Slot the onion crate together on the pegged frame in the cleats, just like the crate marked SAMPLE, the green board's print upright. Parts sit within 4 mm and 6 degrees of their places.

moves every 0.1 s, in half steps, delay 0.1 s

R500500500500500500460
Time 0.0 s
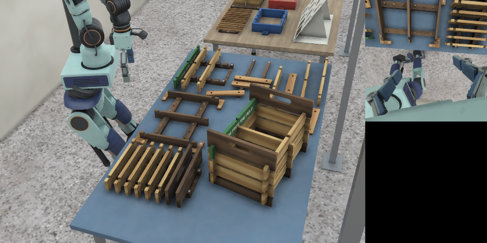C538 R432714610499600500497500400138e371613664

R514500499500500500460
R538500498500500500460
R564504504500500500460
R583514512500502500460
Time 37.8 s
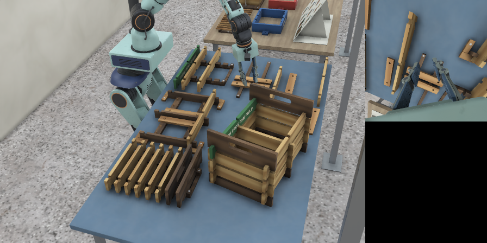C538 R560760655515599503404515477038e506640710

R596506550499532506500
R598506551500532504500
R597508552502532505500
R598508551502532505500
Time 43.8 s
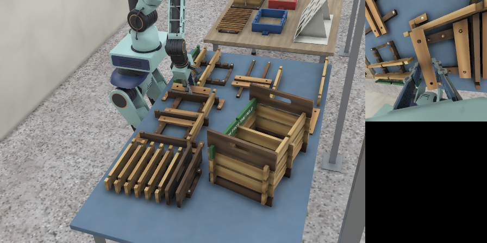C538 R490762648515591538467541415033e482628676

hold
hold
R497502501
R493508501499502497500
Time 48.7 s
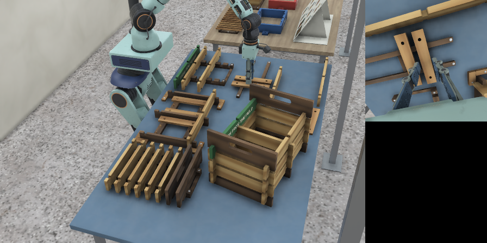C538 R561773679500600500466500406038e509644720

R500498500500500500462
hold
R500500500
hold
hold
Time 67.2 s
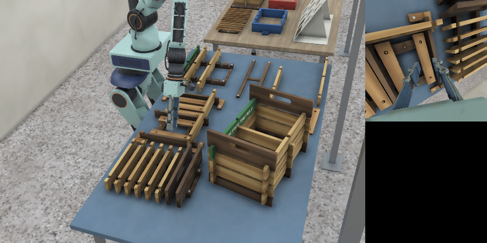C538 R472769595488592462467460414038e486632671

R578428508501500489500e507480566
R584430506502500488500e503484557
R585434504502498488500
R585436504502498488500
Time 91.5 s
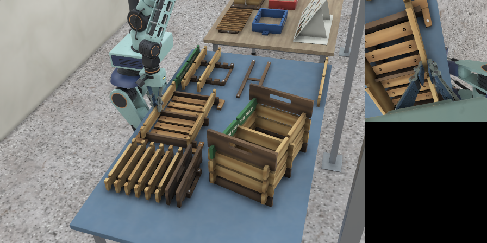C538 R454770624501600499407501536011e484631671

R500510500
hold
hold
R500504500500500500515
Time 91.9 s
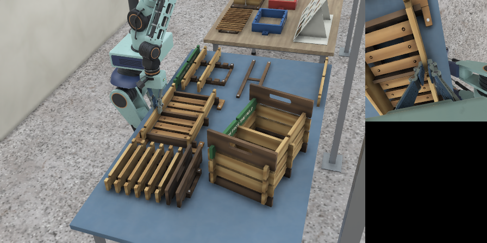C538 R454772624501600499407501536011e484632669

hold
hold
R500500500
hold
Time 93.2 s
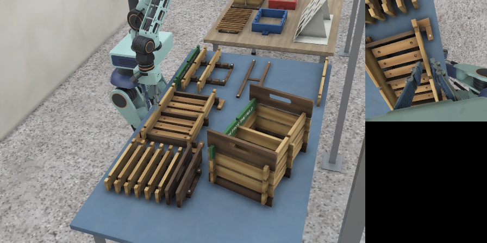C538 R449760612501600499407501536026e483632669

R460498408
R460500408499500502500
R459500410
R459500410e476548436
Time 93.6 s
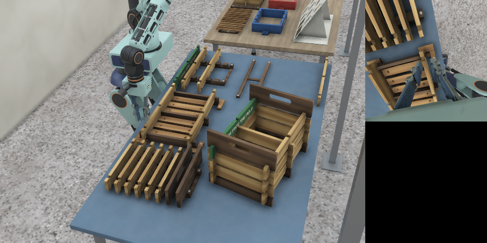C538 R440760592501600500407501536026e480641653

R460500408
R462500409499500502500
R460500408
R462502409
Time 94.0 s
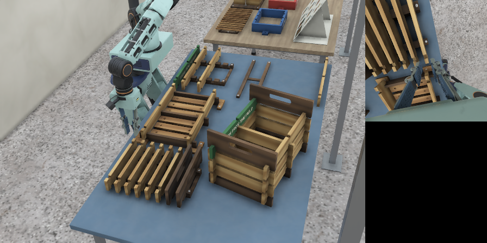C538 R431760572500600501407500536026e473652639

R464510418
R471522433
R483522456e476542473
R493512480
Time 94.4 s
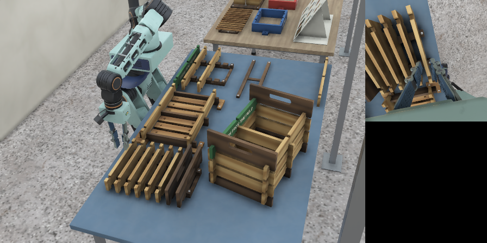C538 R423763555500600501407500536026e463664628

hold
hold
hold
R507508499
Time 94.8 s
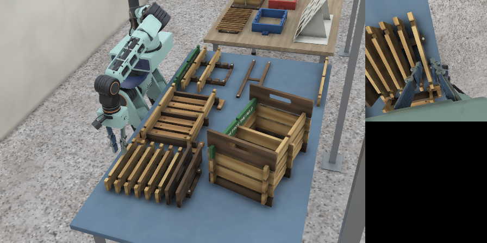C538 R422764552500600500407500536027e462667626

R512518500
R508534498
R503546499
R498546499
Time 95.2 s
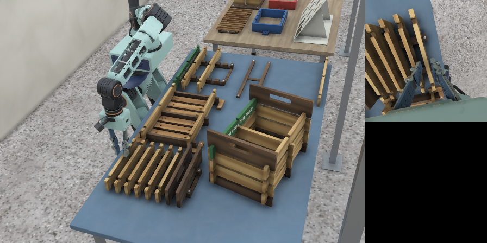C538 R424768552500600500407500536026e462669626

R500534500
R500518500
hold
hold
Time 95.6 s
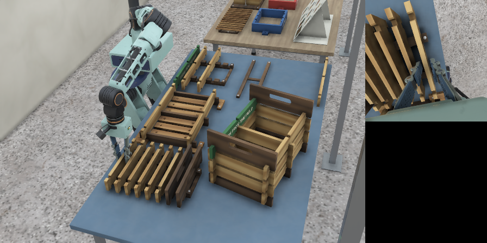C538 R424776552500600500407500536026e462673624

hold
R500498500500500500474
hold
R500500500
hold
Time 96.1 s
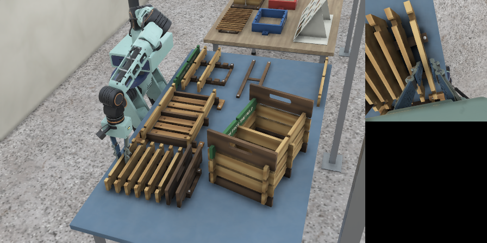C538 R424776552500600500407500536020e462672624

hold
hold
R500488500
R500464500
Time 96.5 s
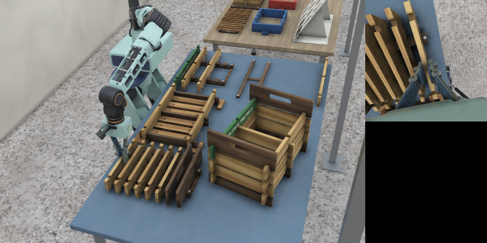C538 R424776552500600500407500536011e462672624

R503434504500498500500
R506412510500494500500e512454523
R518416524502484501500
R533442544502472501500
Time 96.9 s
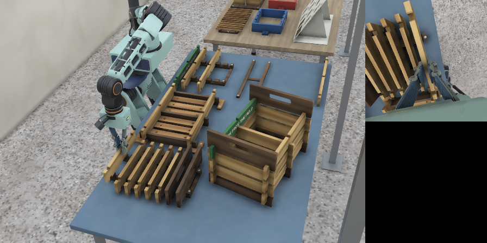C538 R425763553500600499406501534011e463665627

R542466556502466501500
R543478559502464501500
R544488557502462501500
R544494557503462499500
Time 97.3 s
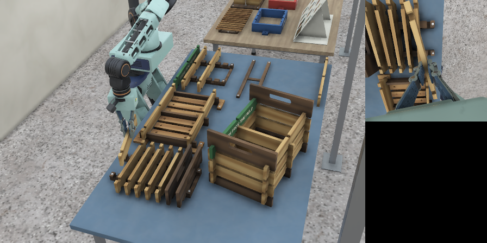C538 R433753564500600499401500510011e470652638

R544498557503464499500
R542498556502464501500e523464545
R541500558502462501500e520466546
R544500557502464501500e513464546
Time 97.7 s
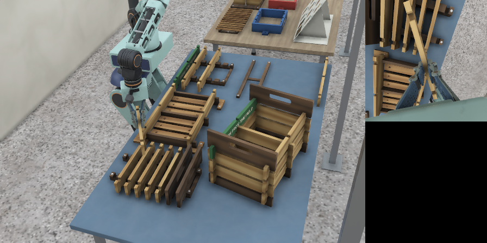C538 R442753576500600500402500481011e475642648

R544500557501464498500e507464548
R544498557501462498500
R544498557502462501500
R544500557502464501500
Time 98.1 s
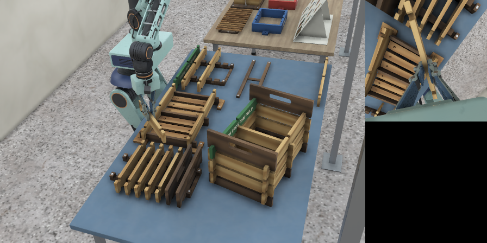C538 R452752589500600499411500454011e477634659

R544500557502464501500
R544500557501462498500
R544500557501462498500
R544500557502464501500
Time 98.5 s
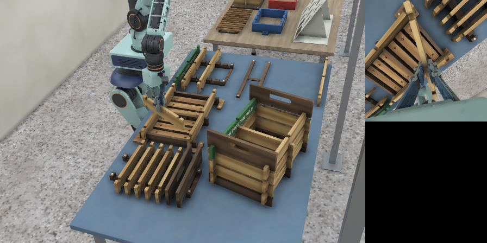C538 R461752602500600499428500431011e476627670

R544502557502464501500
R544504557500462500500
R539512552501466498500e497488530
R534528545503472499500
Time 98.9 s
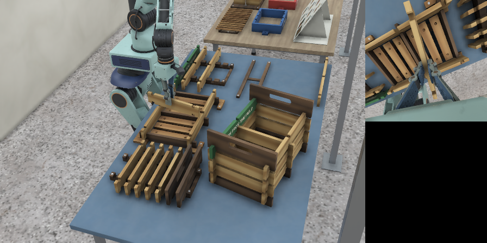C538 R471753614500600499450499413011e473622679

R524530530502480501500
R509514512
hold
R500500500
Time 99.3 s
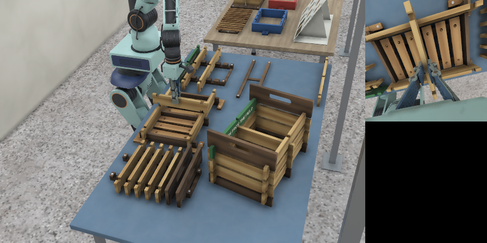C538 R476758621499600500464500407011e475622681

hold
R499500502501500498500
R500502504500500496500
R500508504
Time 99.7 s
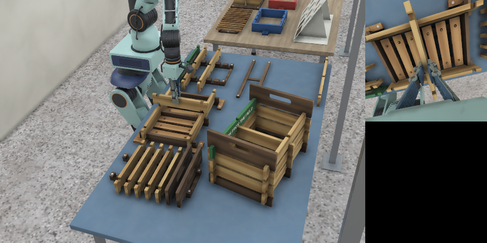C538 R476758622500600500464500407011e475622680

R499516502
R500520500
R500520500
R498518499
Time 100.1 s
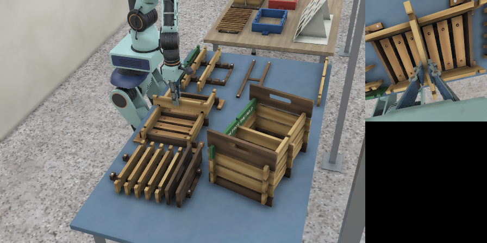C538 R476761622502600500464501407011e475623678

R500518500
R500514500
hold
hold
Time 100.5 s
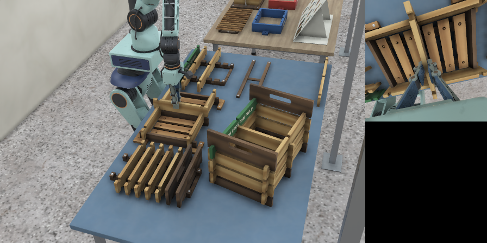C538 R476765622502600500464501407011e476625676

R500500500500500500515
hold
hold
hold
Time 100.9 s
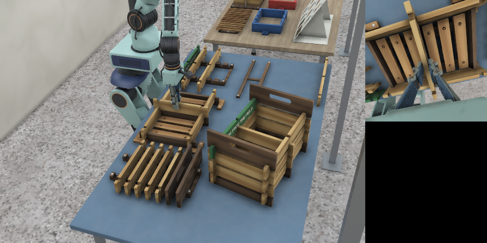C538 R476765622502600500464501407021e476625676

R500496500
R500478500
R499456497500502500500
R495446481500512500500
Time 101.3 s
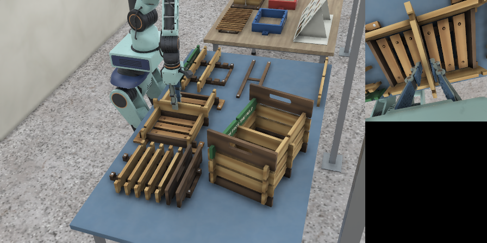C538 R476763622502600500464501407026e476624677

R488452461500522500500
R483472445500530500500
R482492439500534500500
R481502436500534500500
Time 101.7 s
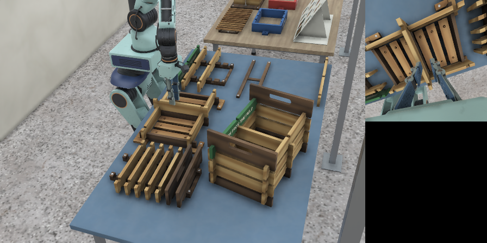C538 R473753614502600500451501413026e474622679

R479504435500536500500e529534457
R481506436499536502500
R482506435499536502500
R482506435498536499500
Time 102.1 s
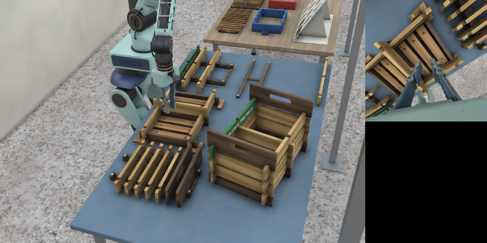C538 R469754600501600500429501430026e480630669

R481508436498536499500
R480506438500534500500
R481506436499534502500
R481506436497536501500
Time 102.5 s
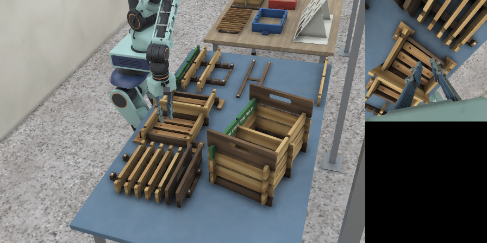C538 R465755586501600500413501452026e482638658

R481506436498536499500
R479506435498536499500e500546454
R482506435498536499500
R483508437498534499500
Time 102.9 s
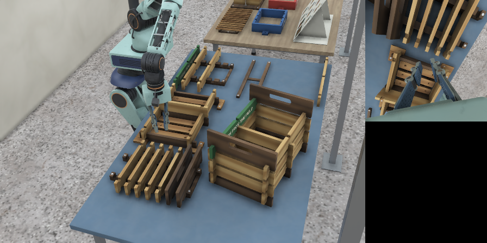C538 R461757572501600500403501477026e483648648

R479506435499534502500
R481506436499536502500
R484508436498536499500
R481508436498536499500
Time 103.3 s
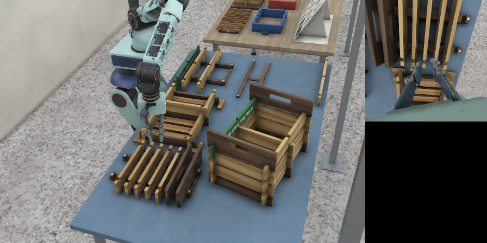C538 R457758558500600501400500504026e480659638

R481508436498534499500
R484520443498530499500
R488530456498524499500
R493522475498514499500
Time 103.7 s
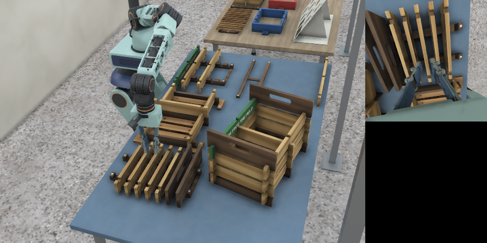C538 R453761544500600501405500530026e471671628

hold
hold
hold
R502530501
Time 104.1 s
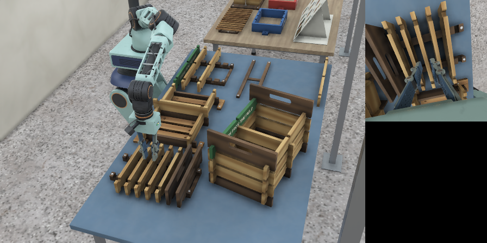C538 R452764541500600500407500536026e469675625

R500556504499500502500e514526496
R498558503e514530496
R500540500
R500522500
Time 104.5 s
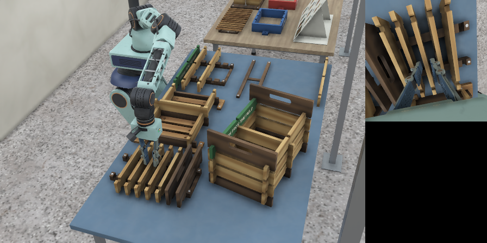C538 R452773542500600500407500536026e471679625

hold
hold
hold
R500500500500500500474
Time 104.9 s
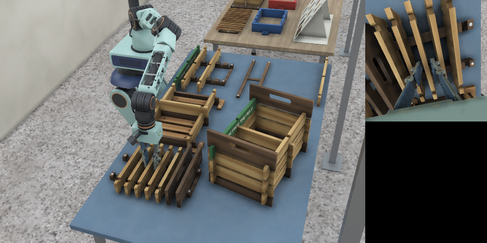C538 R452776542500600500407500536026e471681625

hold
hold
hold
hold
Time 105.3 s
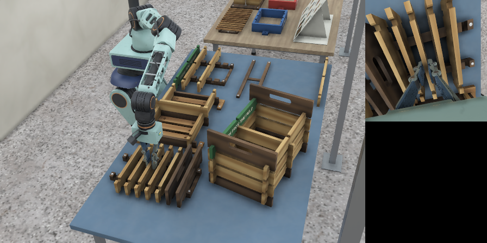C538 R452776542500600500407500536012e471681625

hold
R500496500
R500476500
R500450500
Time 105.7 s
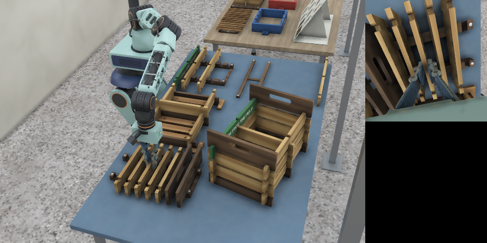C538 R452775542500600500407500536011e471680625

R501426507500494500500
R502416513500488500500
R505434524500478500500
R506460531502468501500
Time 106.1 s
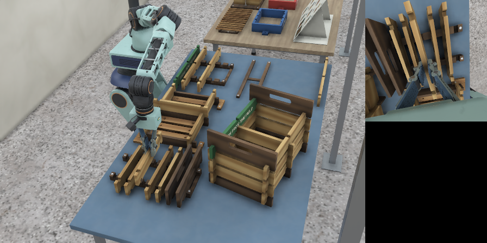C538 R453759544500600499404500529011e471671628

R508478534502462501500
R509484537502462501500e520466525
R509486537502464501500
R508488534502464501500
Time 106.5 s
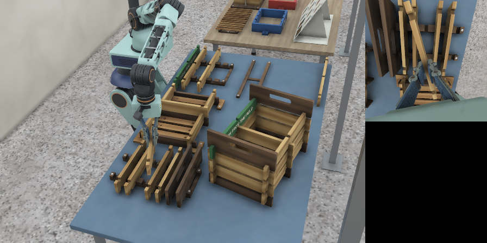C538 R454754552500600499400500502011e475662634

R507490536502464501500
R508490534500464500500
R508490534500464500500
R508492534502464501500
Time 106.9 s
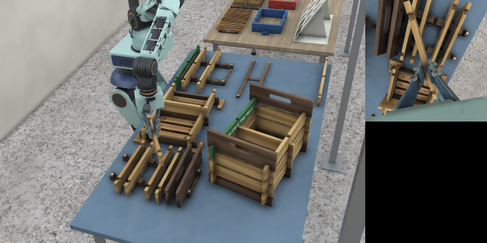C538 R456752559500600499403500474011e477654640

R510492535502464501500
R509494537502464501500
R507494536502464501500e504474525
R508496534502462501500e504476525
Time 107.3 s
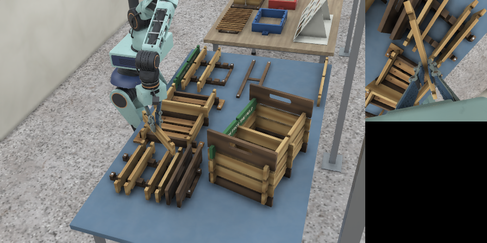C538 R458751567500600499415500448011e478646646

R508498534500462500500e500474525
R508500534500464500500
R508502534502466501500
R508504534502464501500
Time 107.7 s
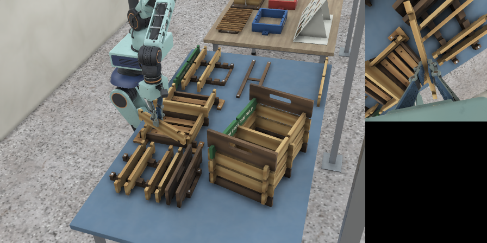C538 R460750575500600499433499426011e478641651

R509508537502464501500
R508512534500466500500
R508528530500468500500
R504538525502474501500
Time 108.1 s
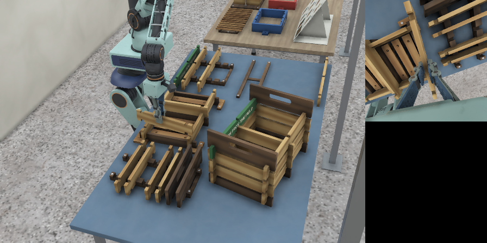C538 R462753583500600499455499411011e476636656

R501528514502484501500
hold
hold
hold
R502502497500500496500
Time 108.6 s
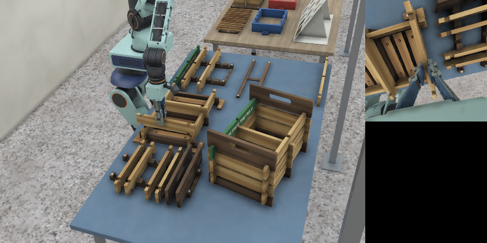C538 R462758585500600500464500407011e476636656

R503504495501500494500
R500512496
R501520498
R502522501
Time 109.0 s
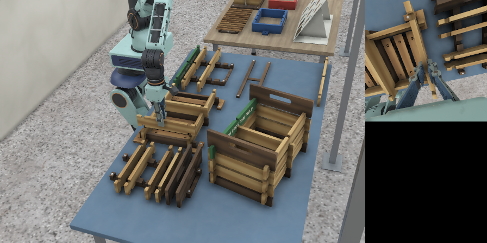C538 R462759584502600501464502407011e475637654

R500520500
R500518500
R500516500
R500510500
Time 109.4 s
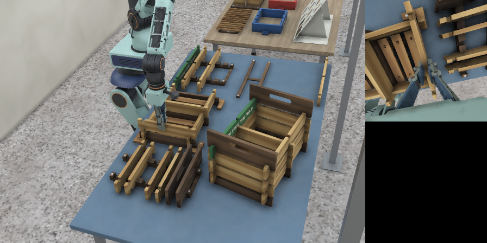C538 R462763585502600501464501407011e475639652

R500504500
hold
hold
R500500500500500500515
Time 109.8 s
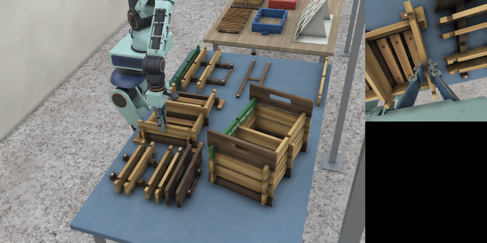C538 R462765584503600500464501407011e475639651

hold
hold
hold
hold
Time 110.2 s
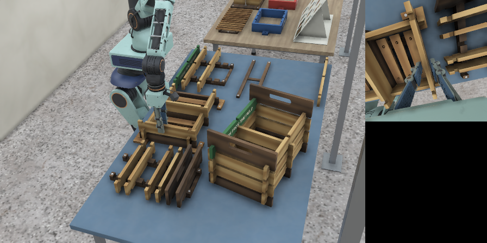C538 R462765584503600500464501407026e475639651

hold
R500488500
R499466502e504488518
R497450496500506500500
R493446484500518500500
